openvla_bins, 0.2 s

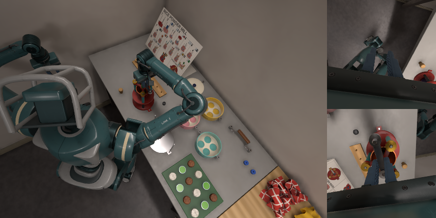R -99 -133 930, -9 43 90, -83 47 -31, 13. L -574 -185 907, -9 42 90, 84 -45 30, 25. Base. Camera 1020, 9 -43 -90

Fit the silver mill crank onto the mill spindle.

128 129 133 128 128 128 1 128 128 128 128 128 128 58 128 128 128
